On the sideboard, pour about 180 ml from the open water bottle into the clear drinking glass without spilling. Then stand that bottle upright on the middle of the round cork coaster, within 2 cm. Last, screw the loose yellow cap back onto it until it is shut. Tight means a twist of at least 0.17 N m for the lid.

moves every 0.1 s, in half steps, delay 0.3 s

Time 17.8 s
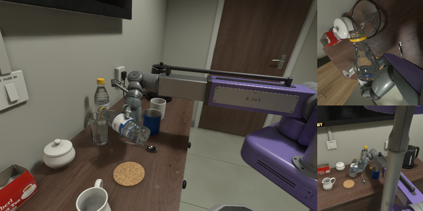C525 R479577370511493401484598491052t516513622i521579623m504581623r487578620l472573608e506553416

R503496500499500498500
hold
R502496499
R502494499499500498500
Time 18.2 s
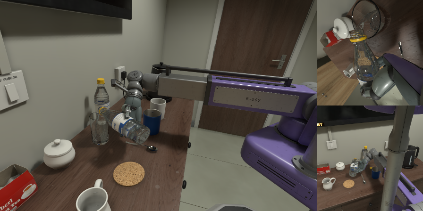C525 R479577370511492401485598490052t516513622i521579623m504581623r487578620l472573608e506553417

hold
hold
R501496502
R501494502499500498500
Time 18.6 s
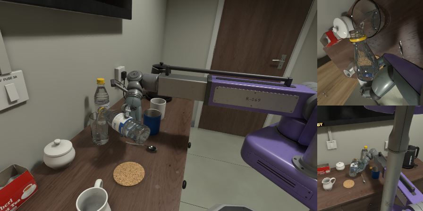C525 R479576370511491401486598489052t516513622i521579623m504581623r487578620l472573608e506553417

hold
hold
R503496500499500498500
hold
